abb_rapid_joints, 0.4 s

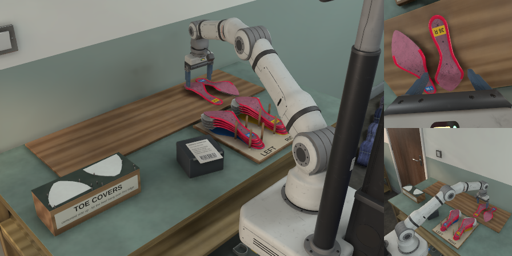R joints 17 57 49 -2 69 -7, 767 -227 75, 7 -6 -100, 16 99 -5, 94. Torso joints 429. Base. Camera -419 921 833, 63 -59 -51, -68 -73 1
MoveAbsJ [17.2,57.2,48.9,-2.4,68.9,-7.3], vmax, fine, tool0;
g_MoveTo 94.4;
Set_torso [429.4];
Set_base [0.0,0.0,0.0];

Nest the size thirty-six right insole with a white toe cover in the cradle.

MoveAbsJ [17.1,58.2,47.7,-2.3,68.4,-7.2], vmax, fine, tool0;
Set_base [0.1,0.0,0.0];
